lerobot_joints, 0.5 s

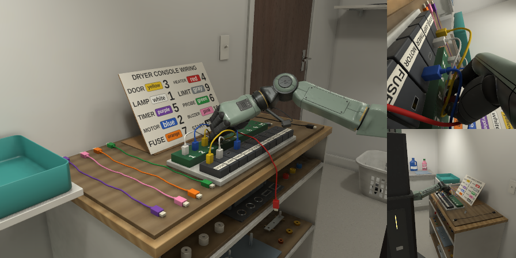R joints 83 11 96 39 -57 -87, 268 -605 921, 5 -65 -76, 95 -19 23, 0, tips 11 44 147, 23 72 151, 8 54 76, -13 51 67. Torso joints 697. Base. Camera 1051 -76 1267, -74 -59 -32, -62 78 0
{"j1.pos": 83.1, "j2.pos": 10.7, "j3.pos": 95.7, "j4.pos": 39.4, "j5.pos": -57.2, "j6.pos": -87.1, "grip.pos": 0, "thumb_x.pos": 11.4, "thumb_y.pos": 44.1, "thumb_z.pos": 147.0, "index_x.pos": 22.7, "index_y.pos": 71.8, "index_z.pos": 150.6, "middle_x.pos": 8.4, "middle_y.pos": 53.7, "middle_z.pos": 75.8, "ring_x.pos": -13.5, "ring_y.pos": 51.4, "ring_z.pos": 67.1, "t1.pos": 696.9, "forward.pos": 0.0, "left.pos": 0.0, "turn_left.pos": 0.0}

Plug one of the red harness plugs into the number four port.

{"j1.pos": 83.2, "j2.pos": 11.0, "j3.pos": 96.2, "j4.pos": 38.8, "j5.pos": -58.1, "j6.pos": -86.4, "grip.pos": 11, "thumb_x.pos": 21.1, "thumb_y.pos": 33.3, "thumb_z.pos": 148.7, "index_x.pos": 20.0, "index_y.pos": 78.8, "index_z.pos": 150.0, "middle_x.pos": 8.4, "middle_y.pos": 52.1, "middle_z.pos": 86.7, "ring_x.pos": -13.4, "ring_y.pos": 48.7, "ring_z.pos": 80.0, "t1.pos": 696.9, "forward.pos": 0.1, "left.pos": 0.0, "turn_left.pos": 0.0}
